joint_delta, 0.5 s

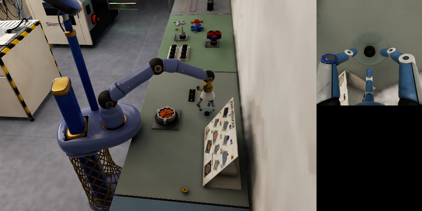R joints -12 60 -15 60 14 62 0, 665 46 57, -1 -1 -100, 100 -5 -1, 62, tips 0 -41 146, 33 19 145, -33 19 145. Torso joints 586. Base. Camera 257 -1249 1249, 5 76 -65, 98 -15 -9

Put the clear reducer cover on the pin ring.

R501524505500502468497509t500498499i505503500m496503501 B500500500
